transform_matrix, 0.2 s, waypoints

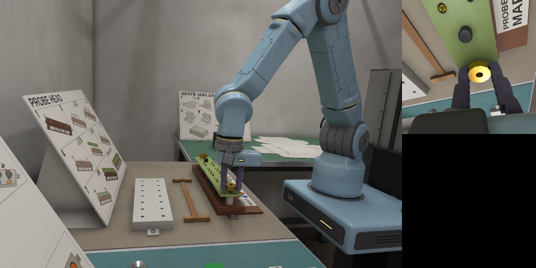R 467 108 71, 0 0 -100, -99 12 0, 26. Base. Camera 680 713 306, -22 -96 -17, -97 22 7
matrix: -0.115 -0.993 -0.003 0.467 -0.993 0.115 -0.003 0.108 0.003 0.003 -1.000 0.071; gripper: 0.026
base: 0.000 0.000 0.000

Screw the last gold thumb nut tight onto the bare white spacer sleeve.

matrix: -0.583 -0.813 -0.003 0.465 -0.813 0.583 -0.009 0.100 0.009 -0.003 -1.000 0.071; gripper: 0.000
